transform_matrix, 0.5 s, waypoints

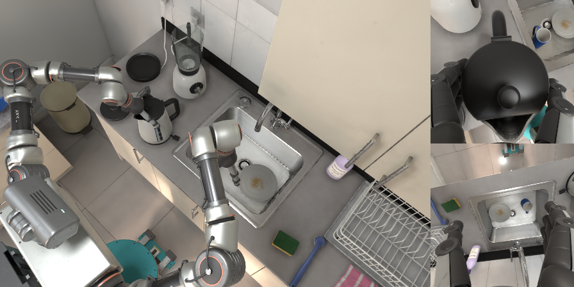R 579 -149 392, 0 0 -100, 0 100 0, 126, tips 0 -75 145, 23 74 147, 0 74 147, -23 74 147. L 591 300 181, 51 -16 -84, -30 -95 0, 126, tips 0 81 142, 23 -58 147, 0 -65 146, -23 -61 146. Base. Camera 251 -422 1441, 32 30 -90, 74 -67 4
right matrix: -1.000 0.002 0.000 0.579 0.002 1.000 0.000 -0.149 0.000 0.000 -1.000 0.392; gripper: 0.126; thumb: 0.000 -0.075 0.145; index: 0.023 0.074 0.147; middle: 0.000 0.074 0.147; ring: -0.023 0.074 0.147
left matrix: 0.803 -0.304 0.512 0.591 -0.256 -0.953 -0.165 0.300 0.538 0.001 -0.843 0.181; gripper: 0.126; thumb: 0.000 0.081 0.142; index: 0.023 -0.058 0.147; middle: 0.000 -0.065 0.146; ring: -0.023 -0.061 0.146
base: 0.000 0.000 0.000

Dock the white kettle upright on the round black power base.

right matrix: -1.000 0.001 0.000 0.579 0.001 1.000 0.001 -0.150 0.000 0.001 -1.000 0.393
left matrix: 0.803 -0.305 0.512 0.590 -0.256 -0.952 -0.167 0.299 0.538 0.003 -0.843 0.182; gripper: 0.101; thumb: 0.000 0.041 0.151; index: 0.023 -0.044 0.149; middle: 0.000 -0.044 0.149; ring: -0.023 -0.048 0.149
base: 0.000 0.000 -0.001
